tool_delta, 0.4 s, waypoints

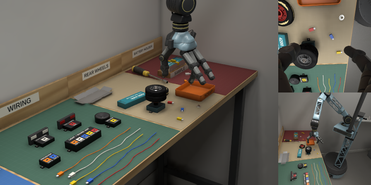R 145 573 1522, 0 100 0, 76 0 -65, 98, tips 0 -67 176, 30 125 157, 0 55 178, -30 125 157. Base. Camera 712, -1 39 92, 100 2 0

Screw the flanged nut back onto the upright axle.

R531531502499500464468t500515500i500500500m500481484 B500500500
